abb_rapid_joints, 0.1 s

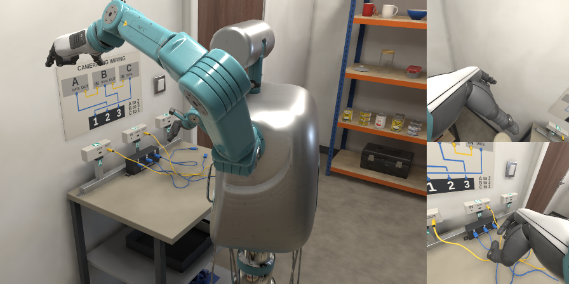R joints 4 22 4 137 -8 -99 86, 430 -368 213, 55 15 -82, 26 -97 0, 10, tips 18 30 107, 17 65 108, 7 44 74. L joints 8 133 32 110 116 -47 95, 451 222 649, 41 -65 -64, -85 -52 -1, 72, tips 15 12 123, 15 -106 124, 6 -44 74. Torso joints 389. Base. Camera -87 1080 860, 20 -90 -39, -97 -23 2
T_ROB_R: MoveAbsJ [3.7,21.9,4.3,137.0,-8.0,-98.8,86.3], vmax, fine, tool0;
T_ROB_R: g_MoveTo 9.6;
T_ROB_R: Set_thumb [17.7,29.6,106.6];
T_ROB_R: Set_index [17.4,64.6,108.2];
T_ROB_R: Set_middle [6.6,43.9,73.6];
T_ROB_L: MoveAbsJ [8.3,132.8,32.4,110.5,115.7,-47.1,95.3], vmax, fine, tool0;
T_ROB_L: g_MoveTo 71.9;
T_ROB_L: Set_thumb [15.1,12.3,123.0];
T_ROB_L: Set_index [15.5,-105.5,123.8];
T_ROB_L: Set_middle [5.7,-43.7,74.0];
Set_torso [388.9];
Set_base [0.0,0.0,0.0];

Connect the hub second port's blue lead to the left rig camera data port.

T_ROB_R: MoveAbsJ [3.5,22.0,4.6,137.1,-7.8,-98.7,86.3], vmax, fine, tool0;
T_ROB_R: g_MoveTo 9.5;
T_ROB_R: Set_thumb [17.4,29.2,106.4];
T_ROB_R: Set_index [17.3,64.5,108.2];
T_ROB_R: Set_middle [6.6,44.1,73.3];
T_ROB_L: MoveAbsJ [8.5,132.9,32.4,110.7,115.7,-47.1,95.5], vmax, fine, tool0;
T_ROB_L: g_MoveTo 71.8;
T_ROB_L: Set_thumb [15.1,11.9,123.1];
T_ROB_L: Set_index [15.7,-105.6,124.2];
T_ROB_L: Set_middle [5.7,-43.7,73.9];
Set_base [-10.3,-42.7,-6.0];
